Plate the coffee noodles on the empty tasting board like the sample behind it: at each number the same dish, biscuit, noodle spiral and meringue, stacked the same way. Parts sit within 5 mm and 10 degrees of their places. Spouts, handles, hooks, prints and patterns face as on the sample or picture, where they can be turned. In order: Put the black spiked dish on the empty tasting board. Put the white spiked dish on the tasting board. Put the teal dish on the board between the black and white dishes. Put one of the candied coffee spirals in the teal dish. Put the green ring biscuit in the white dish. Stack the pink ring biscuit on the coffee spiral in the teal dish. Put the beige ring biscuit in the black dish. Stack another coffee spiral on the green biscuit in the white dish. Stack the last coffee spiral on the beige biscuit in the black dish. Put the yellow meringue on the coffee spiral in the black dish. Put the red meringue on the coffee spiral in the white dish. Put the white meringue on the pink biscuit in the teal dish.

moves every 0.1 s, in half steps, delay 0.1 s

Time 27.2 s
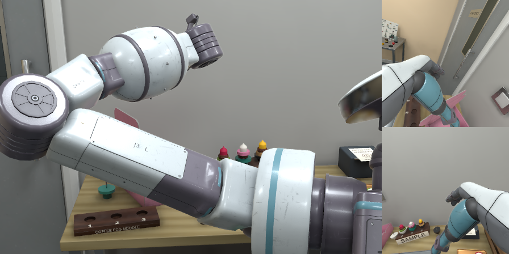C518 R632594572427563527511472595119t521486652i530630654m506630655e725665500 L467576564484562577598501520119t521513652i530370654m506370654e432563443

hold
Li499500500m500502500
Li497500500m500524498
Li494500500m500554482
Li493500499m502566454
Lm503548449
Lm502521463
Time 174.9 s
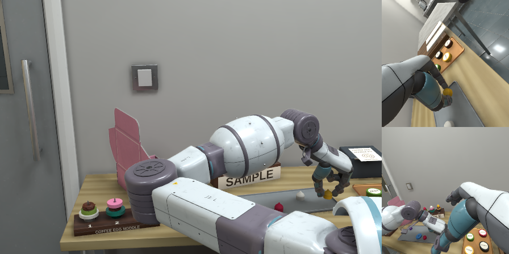C518 R632594533423563513493471596119t521486652i530630654m506630655e738664480 L596656566497595531400500491010t521464653i524423655m509445585e478619490

L436446450500504500500e449478445
L422458442500504500500e441488431
L416474438498506501500e437494419
L413486435498506501500e438492410
L413494435498506501500
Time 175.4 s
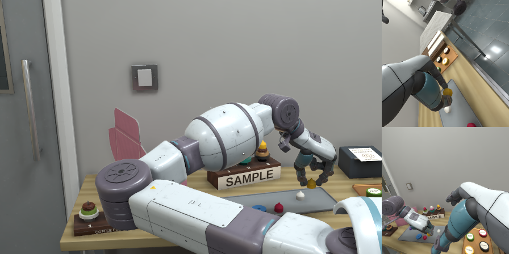C518 R632594533423563513493471596119t521486652i530630654m506630655e738664480 L578643553498595532400500495010t521464653i524423655m509445585e464615474

L413498435498506501500
L410502438
L406500444498504501500
L402502452498506501500
L399502460498506501500
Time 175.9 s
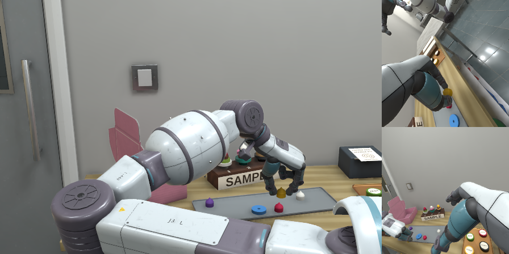C518 R632594533423563513493471596119t521486652i530630654m506630655e738664480 L554642536500595532400500499010t521464653i524423655m509445585e450614447

L394502470498506501500
L391502480498506501500
L390502493498506501500
L390502504496506501500
L391502516498506501500
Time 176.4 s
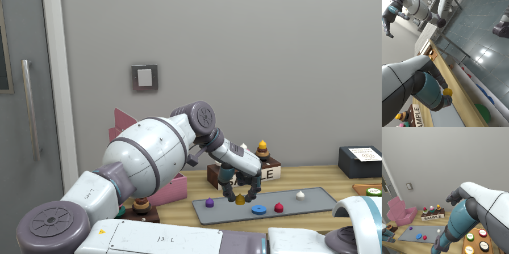C518 R632594533423563513493471596119t521486652i530630654m506630655e738664480 L526642529502595532400500505010t521464653i524423655m509445585e443613424

L393502524498506501500t501497499
L394502532499506503500
L397500540499506503500
L399502543499504503500
L398502546499504503500
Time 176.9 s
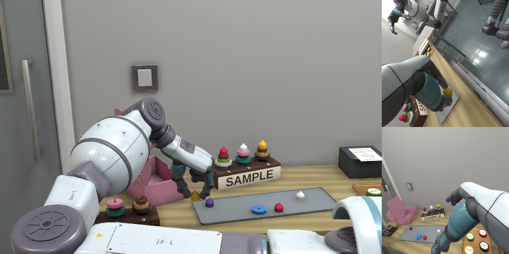C518 R632594533423563513493471596119t521486652i530630654m506630655e738664480 L497642535504595531401501511009t522464653i524423655m509445585e443613421

L398502548501504502500
L401502544501504502500
Re502500499 L411504541499504503500e508500544
L422506537500504504500
L439506530
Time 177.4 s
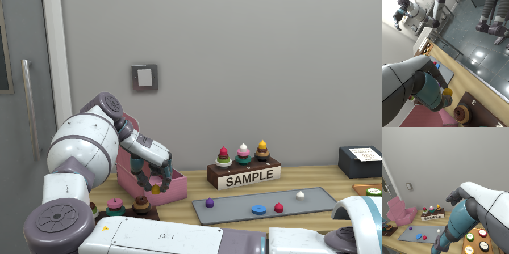C518 R632594533423563513493471596119t521486652i530630654m506630655e738664480 L472642546506595530401501516010t522464653i524423655m509445585e445614431

L462510519
L482508509501500502500
hold
hold
hold
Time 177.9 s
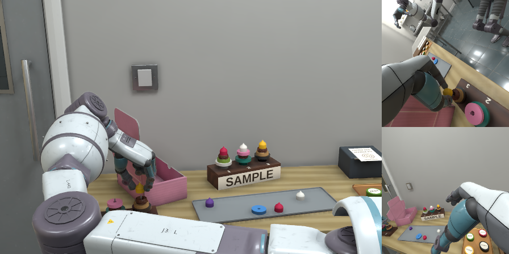C518 R632594533423563513493471596119t521486652i530630654m506630655e738664480 L462644551506595531401500517010t522464653i524423655m509445585e446614437

L501506502
L501514502
L501516502
L500516500
L500516500
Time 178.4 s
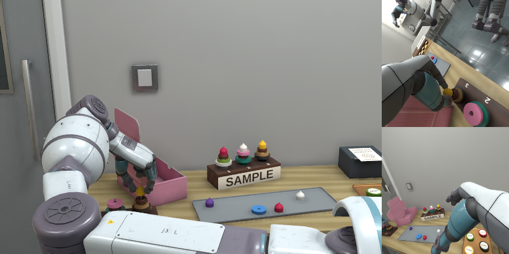C518 R632594533423563513493471596119t521486652i530630654m506630655e738664480 L462646551505595531401500517010t522464653i524423655m509445585e446615437

L500514500
L500508500
hold
hold
Li500502500
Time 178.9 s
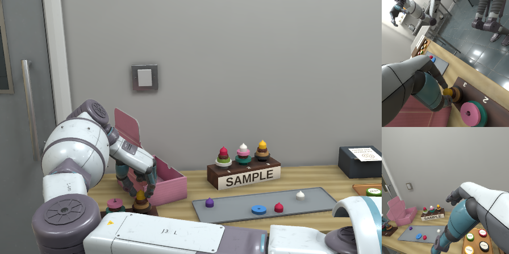C518 R632594533423563513493471596119t521486652i530630654m506630655e738664480 L462649551505595531401500517010t522464653i524423655m509445585e446615436

Lt500499500i500501500
Lt500501500i500500499
Li500500499
Lt500501500i500499500
Lt500501500i500498501
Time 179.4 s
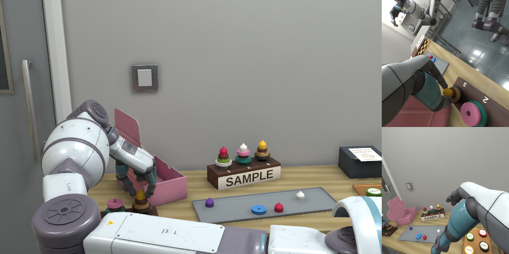C518 R632594533423563513493471596119t521486652i530630654m506630655e738664480 L462649551505595531401500517011t522466653i523423654m509445585e446615436

Lt500503500i499496500
Lt500505500i499493500m500500502
Lt500503500m500500503
Lt500501500
L500498500m499500503
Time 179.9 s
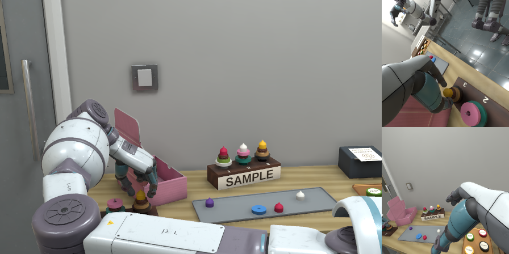C518 R632594533423563513493471596119t521486652i530630654m506630655e738664480 L462649551505595531401500517019t522470653i523415655m509445588e446615436

L500486500m499500503
L505472496t500501500i500499500
L523462482498496501500m500500503
L545460468498490501500
L567466453500484500500
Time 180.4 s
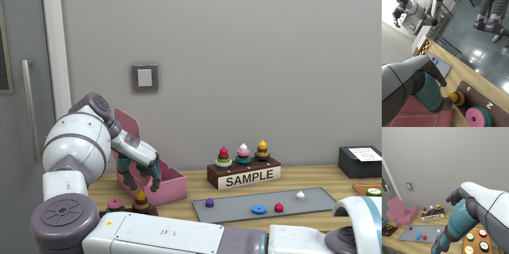C518 R632594534423563513493472596119t521486652i530630654m506630655e738664480 L466642549504595530401499515020t522470653i523413655m508446592e446614435

L584478444502482499500m500500501
L590490438501482497500
L591496437499482498500
L593500441499480498500e493496436
L594500444501480497500e494502446
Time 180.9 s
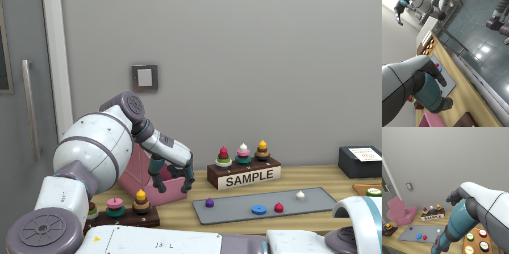C518 R632594533423563513492471596119t521486652i530630654m506630655e738664480 L488638533497595531400498497020t521470653i523413655m508446593e443612417

L600500453501480497500
L604500469501478497500
L607504489499476496500
L609502510499476496500
L604502531499478498500
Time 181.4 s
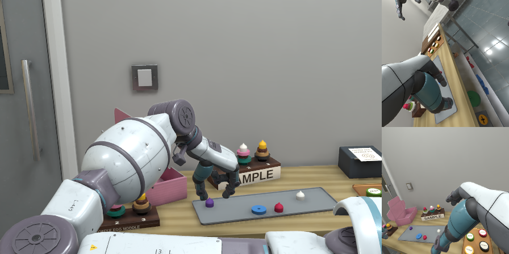C518 R632594533423563513493471596119t521486652i530630654m506630655e738664480 L515638525491595530403499476020t521470653i523413655m508446593e442612410

L598500548502478499500
L590502562502480499500
L585502570501480497500
L581506576501480497500e530502611
L579512577502482499500e539504612
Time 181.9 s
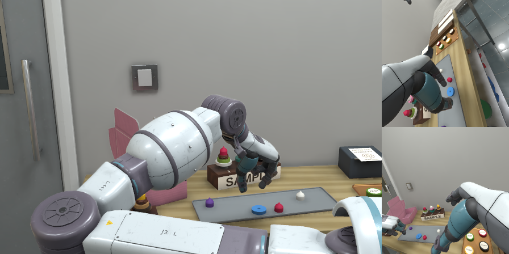C518 R632594533424563513493471596119t521486652i530630654m506630655e738664480 L538638538487595527409499458020t522470653i523413655m508446593e446614436

L576522576503482501500e540510604
L572538571503482501500e543512595
L558550557502486499500
L540558538502490499500
L519554521
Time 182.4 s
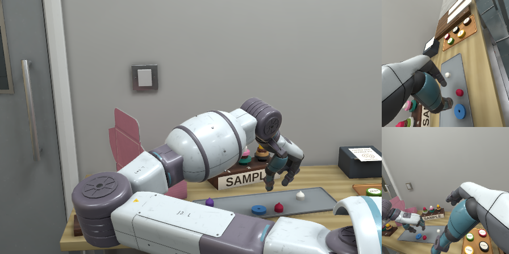C518 R632594534423563513493472596119t521486652i530630654m506630655e738664480 L557646557482595525417499444020t521470653i523413655m508446593e457616463

L505540509
L501522502
hold
hold
hold
L498512501
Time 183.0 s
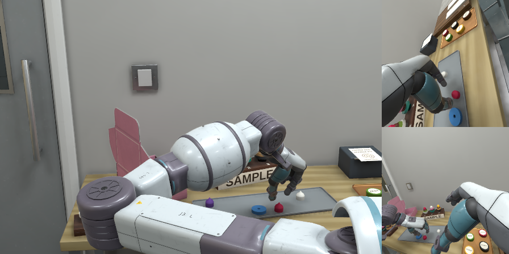C518 R632594533423563513493471596119t521486652i530630654m506630655e738664480 L560655560482595525418500442020t522470653i523413655m508446593e458619465

L497526499
L497534499
L500534500
L500530500
L500522500
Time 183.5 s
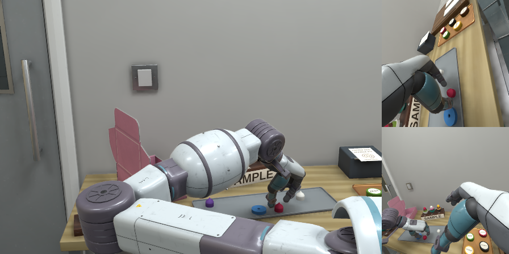C518 R632594533423563513493471596119t521486652i530630654m506630655e738664480 L560660560482595525418500442020t521470653i523413655m508446593e458621464

L500510500
hold
hold
L500500500t500497500i500505500
Lt500496500i501506500
Lt500496500i501506500
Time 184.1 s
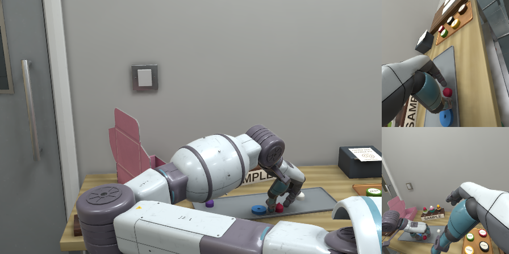C518 R632594533423563513493471596119t521486652i530630654m506630655e738664480 L560664560482595525418500442019t522470653i523414655m508446593e458622464

Lt500496500i501506500
Li500506500
Lt499497500i500506500
Lt500501500i500502499
Lt500497499i500504498m500500498
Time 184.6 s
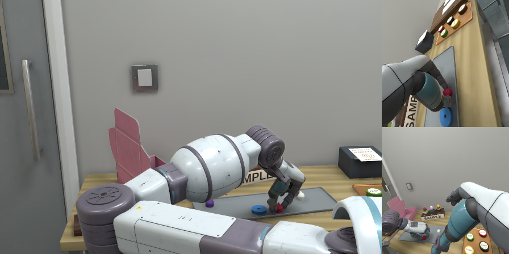C518 R632594533423563513493471596119t521486652i530630654m506630655e738664480 L560664560482595525418500442011t522465653i523422655m508446593e458622464

Lm500500496
Lt501495499
Li500503500m500500496
Lm500500497
Lm500500497
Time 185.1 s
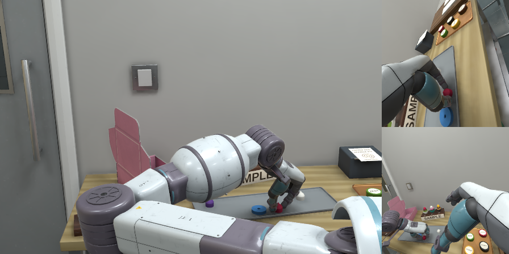C518 R632594533423563513493471596119t521486652i530630654m506630655e738664480 L560664560482595525418500442010t521465653i524424655m508445589e458622464

L500494500
L500482500e501488502
L499468498e497484499
L495454498e500484500
Re494504502 L482446492500498500500e494482490
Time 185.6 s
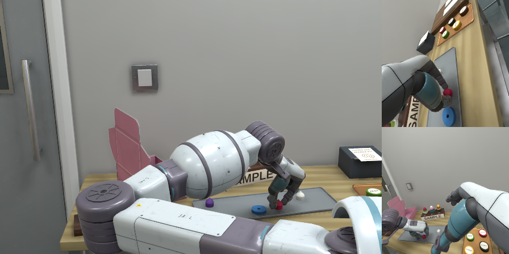C518 R632594533423563513493471596119t521486652i530630654m506630655e738664480 L560660560482595525418500442010t522465653i524424655m509445586e458620464

L462434485500494500500
L439438474500492500500
L421448466500490500500
L408466461500490500500
L404480458500488500500
